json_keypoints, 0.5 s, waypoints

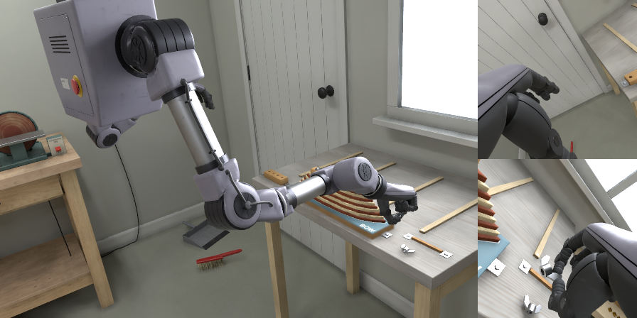R 499 -468 83, 14 -23 -96, 97 -15 18, 0, tips 15 37 107, 22 54 109, 5 44 63, -12 41 56, -27 39 52. L 459 354 294, 1 0 -100, -100 1 -1, 96, tips 15 12 123, 26 -105 124, 5 -106 125, -16 -106 122, -39 -100 104. Base. Camera -357 -947 661, 56 75 -36, 76 -63 -13
{"right": {"points": [481.5, -439.6, 197.9, 489.0, -466.2, 80.7, 508.5, -469.2, 84.3], "thumb": [14.7, 37.5, 107.3], "index": [21.5, 54.3, 108.8], "middle": [5.0, 44.3, 63.3], "ring": [-11.6, 41.3, 56.5], "little": [-27.4, 38.6, 52.1]}, "left": {"points": [458.4, 353.5, 413.7, 401.3, 354.8, 293.3, 517.3, 353.2, 294.2], "thumb": [15.0, 12.2, 123.0], "index": [25.9, -105.4, 124.4], "middle": [5.0, -106.2, 125.3], "ring": [-16.1, -106.3, 121.7], "little": [-39.3, -100.2, 103.7]}, "base": [0.0, 0.0, 0.000]}

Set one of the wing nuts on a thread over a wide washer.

{"right": {"points": [505.7, -287.8, 223.0, 529.2, -361.1, 130.4, 547.2, -363.3, 138.8], "thumb": [17.1, 45.8, 103.6], "index": [20.6, 45.5, 104.2], "middle": [5.0, 45.0, 62.8], "ring": [-11.6, 43.3, 55.5], "little": [-27.2, 38.7, 51.7]}, "left": {"points": [459.0, 354.3, 414.1, 402.0, 355.4, 293.7, 518.0, 353.8, 294.6], "thumb": [15.0, 12.0, 123.1], "little": [-39.7, -101.1, 103.2]}, "base": [0.3, 0.2, 0.000]}
